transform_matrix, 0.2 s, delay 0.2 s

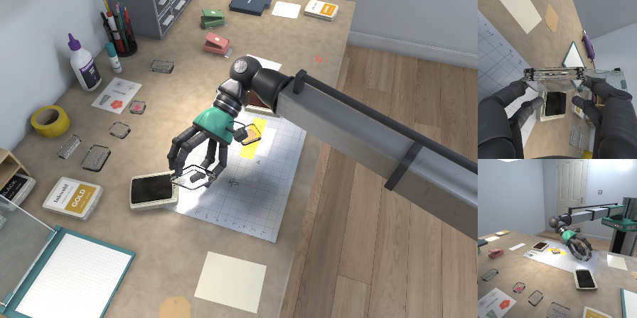R 825 556 92, -40 76 -51, 10 59 80, 72, tips 18 -47 147, 18 41 147, -18 32 146, -18 -31 146. Camera 416 642 714, 52 -26 -82, -45 -89 0
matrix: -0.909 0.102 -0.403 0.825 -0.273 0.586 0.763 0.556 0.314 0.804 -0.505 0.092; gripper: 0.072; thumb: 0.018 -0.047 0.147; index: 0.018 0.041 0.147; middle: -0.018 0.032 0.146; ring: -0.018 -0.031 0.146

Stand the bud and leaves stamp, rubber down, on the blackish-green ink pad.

matrix: -0.929 -0.297 -0.223 0.841 -0.339 0.431 0.836 0.579 -0.152 0.852 -0.501 0.092; gripper: 0.057; thumb: 0.018 -0.040 0.147; index: 0.018 0.033 0.146; middle: -0.018 0.033 0.146; ring: -0.018 -0.032 0.146
